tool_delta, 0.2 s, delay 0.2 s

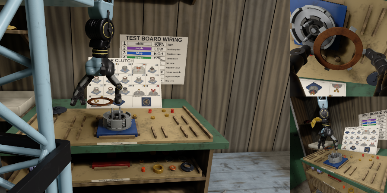R -175 266 846, -1 100 0, -97 -1 -25, 116, tips 0 -72 176, 30 105 171, 0 68 178, -30 106 171. Camera 405, 1 28 96, 100 -4 0

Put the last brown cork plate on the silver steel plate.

R525438515500499528486t500503501i500500500m500494500r500500500
